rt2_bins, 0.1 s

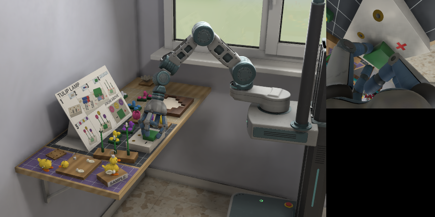R 595 255 53, 6 50 -86, -99 13 1, 49, tips 0 -34 158, -24 0 99, 0 34 160, -41 0 158. Base. Camera 56 1842 967, 26 -87 -42, -96 -28 -2

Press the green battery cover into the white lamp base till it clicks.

0 128 128 127 128 128 128 200 128 130 128 128 128 128 128 128 128 128 128 128 128 128 128
